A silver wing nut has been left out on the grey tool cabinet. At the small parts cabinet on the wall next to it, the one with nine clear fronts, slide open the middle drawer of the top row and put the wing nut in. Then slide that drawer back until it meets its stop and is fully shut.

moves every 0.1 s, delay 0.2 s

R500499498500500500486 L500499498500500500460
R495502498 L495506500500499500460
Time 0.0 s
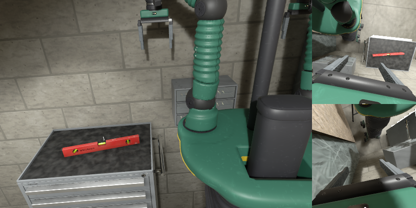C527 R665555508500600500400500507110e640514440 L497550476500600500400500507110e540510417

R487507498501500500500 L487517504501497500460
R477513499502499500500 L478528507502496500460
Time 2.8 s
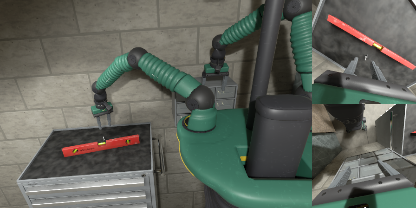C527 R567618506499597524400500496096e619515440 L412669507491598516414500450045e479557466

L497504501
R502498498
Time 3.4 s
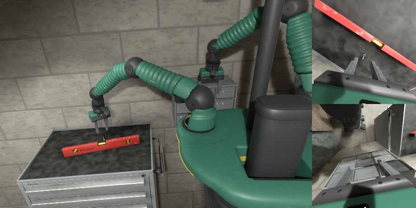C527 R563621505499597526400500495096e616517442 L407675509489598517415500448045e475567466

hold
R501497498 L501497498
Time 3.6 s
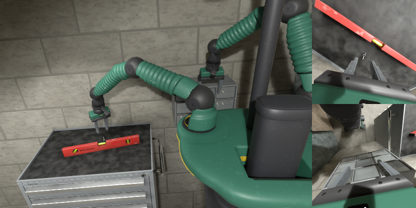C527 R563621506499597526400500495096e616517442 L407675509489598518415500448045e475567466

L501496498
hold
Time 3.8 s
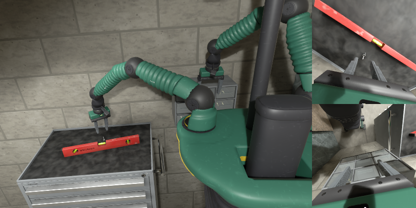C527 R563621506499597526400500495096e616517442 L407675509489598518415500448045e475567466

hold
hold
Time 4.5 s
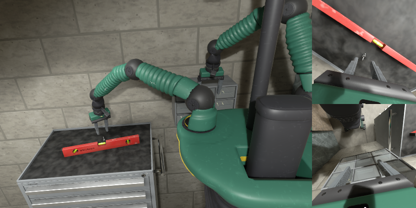C527 R563622507499597526400500495096e615518444 L407678509489598517415500447045e474570467

R502510512 L500523503
R502507508 L501516501
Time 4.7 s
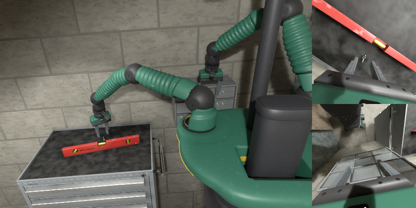C527 R563625511499597526400500494096e614519447 L406684510490598517415500447045e473575467

R502504504 L501510500
R502501501 L501504499
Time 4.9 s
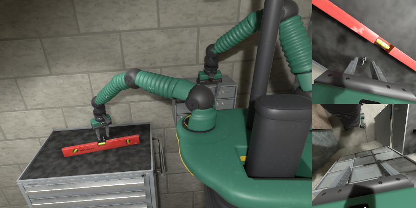C527 R563628514499597526400500495096e613521449 L406690511489598518415500447045e472580467

hold
R501498499500501500500
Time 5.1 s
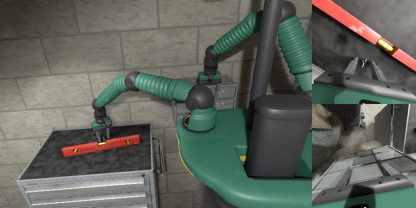C527 R563629515499597526400500495096e612522451 L406693512489598518415500447045e472583467

R501498499500501500460 L502497498500500500460
R501499498500500500460 L502498498500500500460
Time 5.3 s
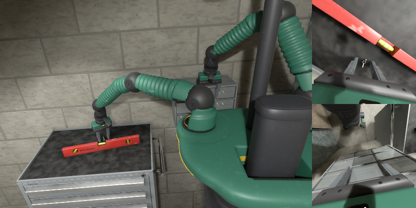C527 R563630515499597526400500495096e612522451 L406693512489598518415500447045e472584467

R501499498500500500460 L501498499500500500461
R501498498500500500460 L501498499
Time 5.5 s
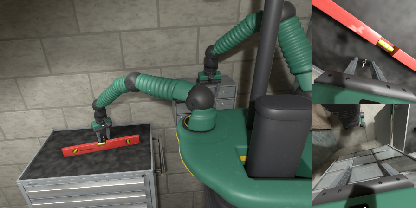C527 R563629516499597526400500496096e612522451 L406693512489598518415500447039e472584467

R501498499500500500460
R501498499500500501490
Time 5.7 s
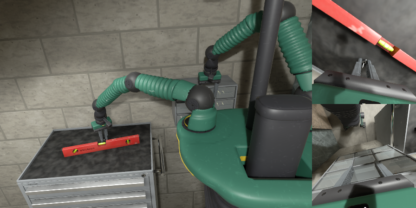C527 R563630515499597526400500495067e612522451 L406693512489598518415500447012e472584467

R501498497500500501490 L501496498
R501498489500500501490 L502488498
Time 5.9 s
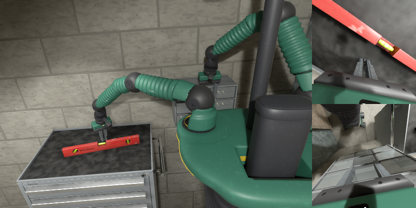C527 R563630515499597526400500495067e612522451 L406693512489598518415500447012e472584467

R501498480 L503477498
R502498472 L504466497
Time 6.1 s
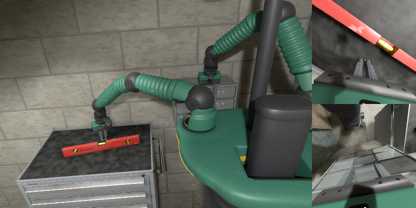C527 R563630515499597526400500495067e612522451 L406693512489598518415500447012e472584467

R502498469500500500500 L506460496
R502498468 L513457496
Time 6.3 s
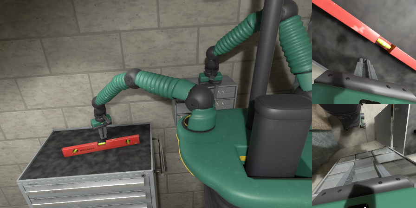C527 R563630510499597526400500495067e613520448 L406687512489598518415500447012e473579467

R502498468 L520458496
R502498469 L523461497
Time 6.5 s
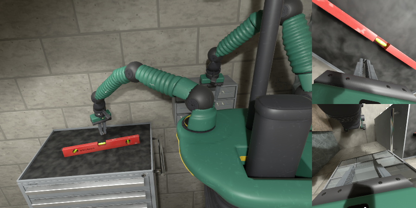C527 R564630504499596526400500495067e613518445 L407679511489598518415500447012e474572467

R502498470 L522466496
R502498475 L518474497
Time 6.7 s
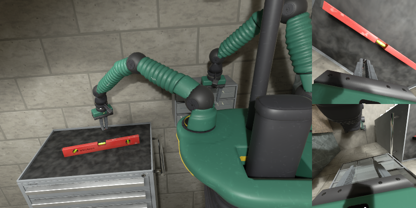C527 R564630499499596526400500495067e614517441 L411672511488598518415500447012e477562467

R501498481 L513482497
R501498489 L507490498
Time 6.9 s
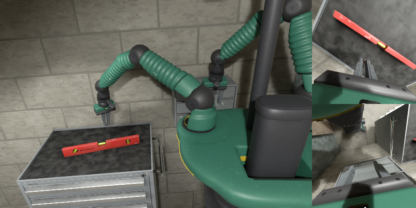C527 R564630492499596526400500495067e615515438 L416664510488598518415500447012e481554466

L503496499
hold
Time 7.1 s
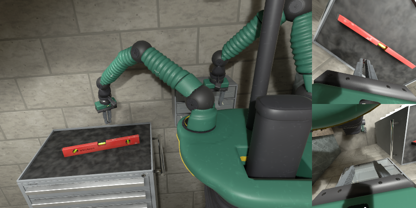C527 R564630489499596526400500495067e616515436 L418661510489598518415500447012e483550466

hold
hold
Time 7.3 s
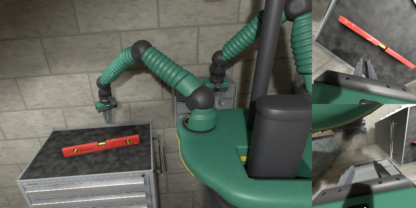C527 R564630488499597526400500495067e616515435 L418660510489598518415500447012e483550466

R501498498500500500529 L510493497
L520487496500502500500
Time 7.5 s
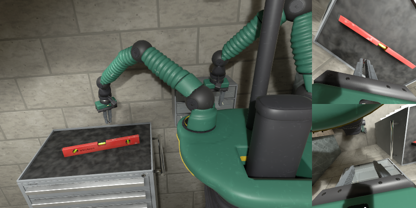C527 R564630488499597526400500495067e616515435 L418661510489598518415500447012e483550466

L531481495500503500500
R502498498 L539477493500504500500
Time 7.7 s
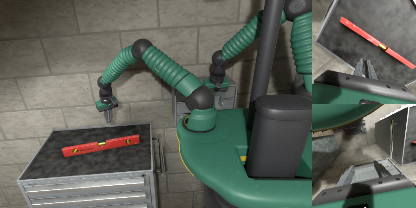C527 R564630488499597526400500495077e616515435 L421659510489598518415500447012e484548466

R502491495 L545473493500505500500
R504483492 L547472493500505500500
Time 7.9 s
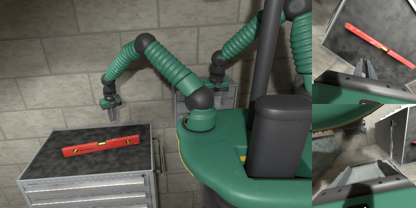C527 R564629488499597526400500495096e616515435 L428655509489598519414500449012e488542464

R509473490499500500500 L548472492500505499500
R516467489498500500500 L549471492500505499500
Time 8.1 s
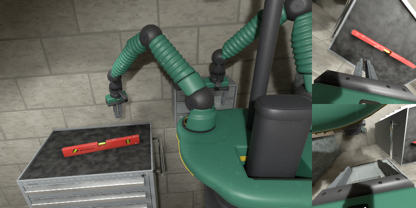C527 R564627487499597526400500495096e617514434 L437650508489597519412500453012e494535462

R529469494496500500500 L548471492499505499500
R542476500495500500500 L548472492499505499500
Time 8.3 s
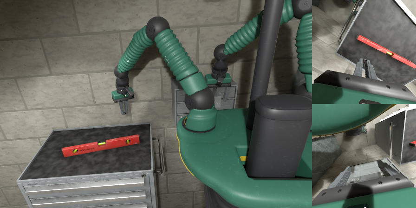C527 R567621485499597525400500495096e620513431 L447644507490597520410500456012e501528458

R548480504494500500500 L548472493500505499500
R550481505493500499500 L548472493500505500500
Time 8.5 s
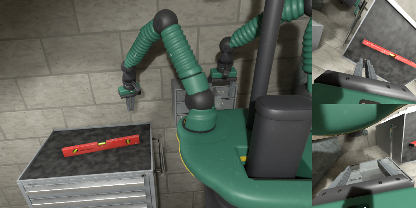C527 R573615485499598522400500495096e625511425 L457638506491597520409500459012e509522454

R550482505493500499500 L548473493500505500500
R549482505493500499500 L548473493500505499500
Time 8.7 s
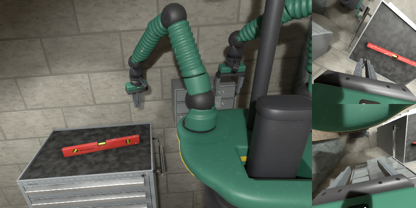C527 R584611486498598518400499495096e630510421 L468632505491597521407500463012e516517449

R549482505493500499500 L548474493500505499500
R549482505494500499500 L549475494499505499500
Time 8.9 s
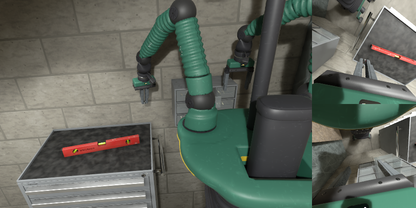C527 R592608487499599514400499495096e633510417 L475628504491597522406499465012e523514443

R547483504494500499500 L550477495499506499500
R543484504494500499500 L551479495500506499500
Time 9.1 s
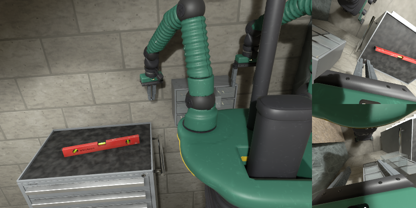C527 R604604489499600508400499495096e634510416 L488622503492597522405500469012e528511436

R534487503496500499500 L552481496500505499500
R523491501497501499500 L552482498500505500500
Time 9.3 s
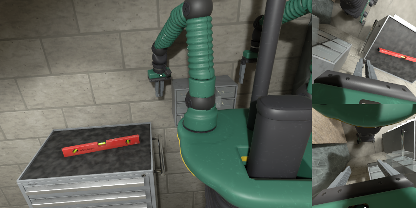C527 R614600490499600504400499494096e635510415 L499617502493597522404500474012e533510429

R512495500 L553485499500505500500
L553488499500505499500
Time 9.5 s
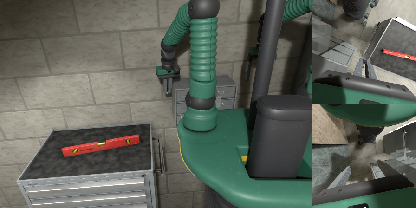C527 R620598491499600501400499494096e635510416 L510613502494597523403499477012e536510423

R501499499500500499500 L554491500500505499500
L554492502500505499500
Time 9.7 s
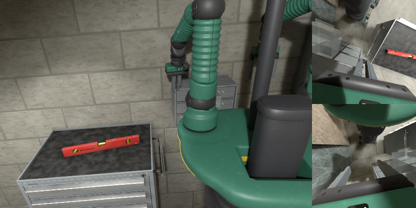C527 R622597491499600500400499495096e635510417 L521611502494597523402499481012e538510418

L555493502500505499500
L555495503500506499500
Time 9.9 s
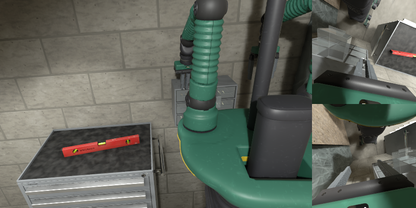C527 R622597491500600500400500495096e635510417 L533609503495597524401499484012e539510416

L554500503500506499500
L550505503500505499500
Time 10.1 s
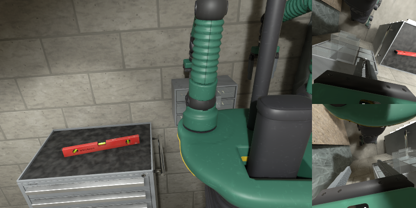C527 R622597491500600500400500495096e635510417 L544608504496597524401499488012e540510416

L537517504
L523528505501502498500
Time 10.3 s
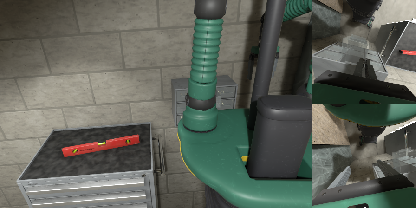C527 R622597491500600500400500495096e635510417 L555609505497597524400499492012e540510419

L510533505
L503533505
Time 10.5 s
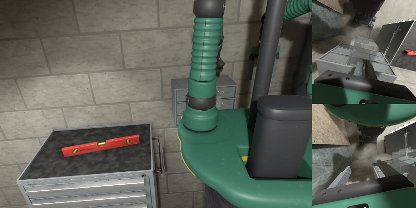C527 R622597491500600500400500495096e635510417 L562614506497597523400499493012e540510424

L500533503
L499531503
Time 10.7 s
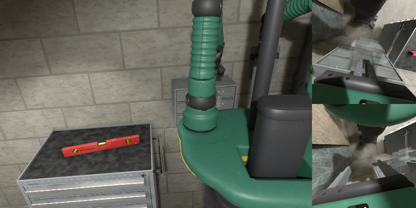C527 R622597492500600500400500495096e635510417 L564621507498597524400500495012e540510430

L499524502
L500515501
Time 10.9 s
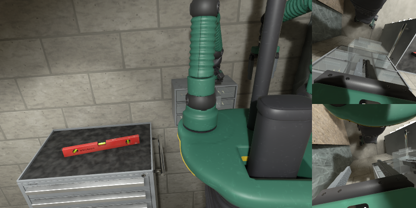C527 R622597492500600500400500495096e635510417 L564628508499597524400500495012e539511436

L500507500
hold
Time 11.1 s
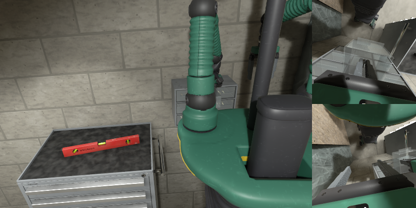C527 R622597492500600500400500495096e635510417 L564633509499597524400500495012e539512442

hold
hold
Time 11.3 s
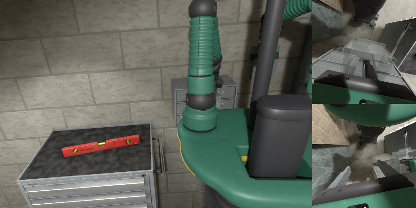C527 R622597492500600500400500495096e635510417 L564635509499597524400500495012e539513444

L500498498500500501516
hold
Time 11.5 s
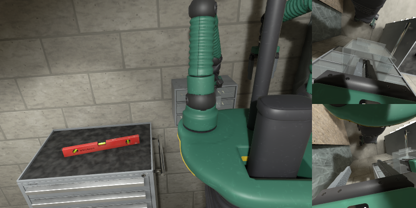C527 R622597491500600500400500495096e635510417 L564635509499597524400500495012e539513444

L500499499500500500500
hold
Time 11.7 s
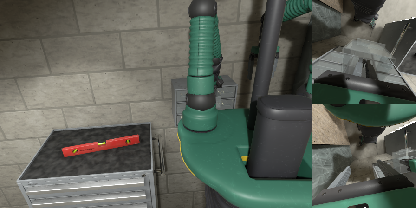C527 R622597491500600500400500495096e635510417 L564635509498597524400499495022e539513444

L500497499
L500490497499500500500
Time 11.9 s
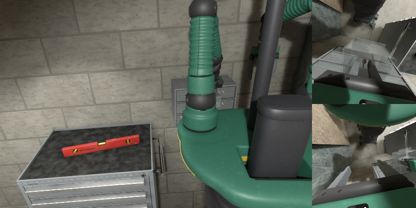C527 R622597492500600500400500495096e635510417 L564635509498597524400500495028e540513444

L500480494
L500469491498500500500
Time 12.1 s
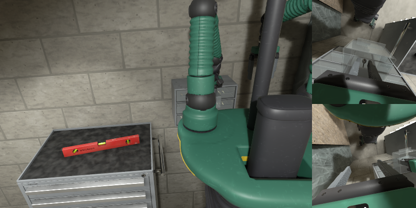C527 R622597492500600500400500495096e635510417 L564634509498597524400500494028e539513443

L499460488497500500500
L500457483496501500500
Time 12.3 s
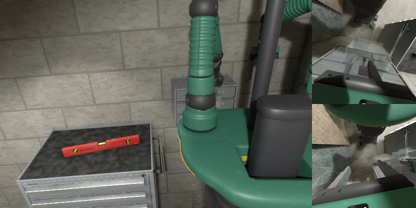C527 R622597492500600500400500495096e635510417 L564629508498597523400500495028e539512440

L500460478495501500500
L501473467493500500500
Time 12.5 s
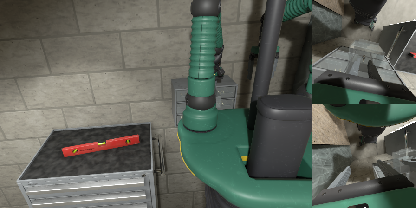C527 R622597492500600500400500495096e635510417 L564620505498598521400500495028e540510432

L501487458491500500500
L501499456490500500500
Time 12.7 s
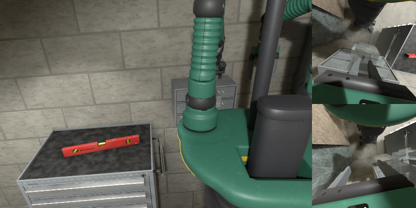C527 R622597491500600500400500495096e635510417 L564612500499598518400500495028e540510424

L500507459490500500500
L500518474493500500500
